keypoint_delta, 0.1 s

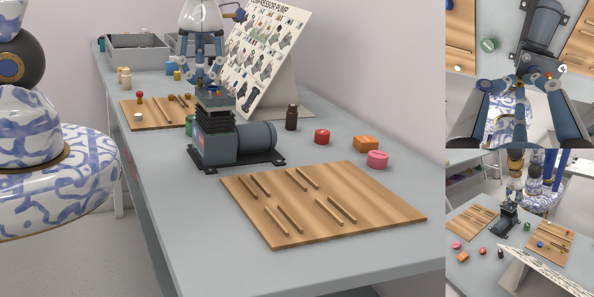R -37 242 904, 0 100 -1, 8 -1 -100, 12, tips 0 -13 146, 12 7 146, -12 8 146. Base. Camera 406, 1 40 92, 100 -3 0

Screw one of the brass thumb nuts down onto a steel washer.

R498499499512500488491501515t500513494i483493491m513488491 B500500500
